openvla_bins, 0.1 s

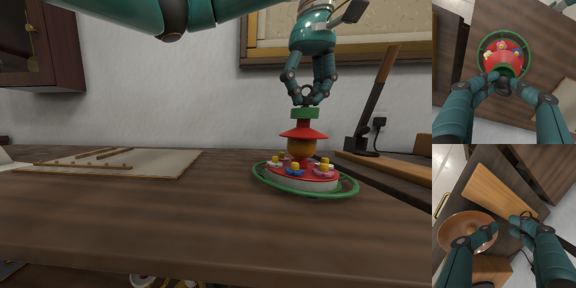R 520 -68 287, -13 84 53, -53 -51 68, 15, tips 0 -17 145, 12 16 147, -12 16 147. L 186 -96 301, -1 98 18, -97 3 -22, 16, tips 0 17 145, 12 -16 146, -12 -16 146. Base. Head 31 10. Camera 142, 0 -99 -17

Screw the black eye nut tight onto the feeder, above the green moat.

128 128 128 128 128 128 31 128 128 128 128 128 128 128 128 128 128 127 128 128 126 128 34 128 130 128 128 126 128 128 126 129 128 128 128 128 128
